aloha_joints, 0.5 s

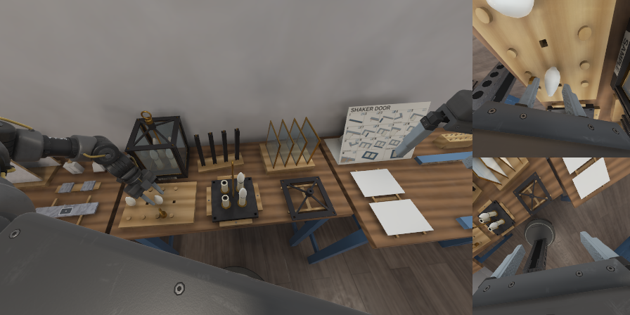R joints -33 140 53 121 -72 37 163, 427 -308 506, 0 0 -100, 0 -100 0, 110. L joints 74 67 -122 95 -38 15 14, 359 433 73, -9 -41 -91, 98 -20 0, 45. Torso joints 935. Base. Head 14 52. Camera 123 19 774, 60 15 -79, 25 -97 0
[1.295, 1.177, -2.128, 1.656, -0.667, 0.257, 0.243, 0.41, -0.577, 2.442, 0.917, 2.113, -1.255, 0.642, 2.840, 1.00, 0.935, 0.000, 0.000, 0.000, 0.249, 0.907]

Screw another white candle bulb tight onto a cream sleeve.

[1.229, 1.138, -2.125, 1.596, -0.611, 0.262, 0.231, 0.41, -0.579, 2.443, 0.916, 2.111, -1.255, 0.642, 2.838, 1.00, 0.935, 0.000, 0.000, 0.000, 0.249, 0.907]
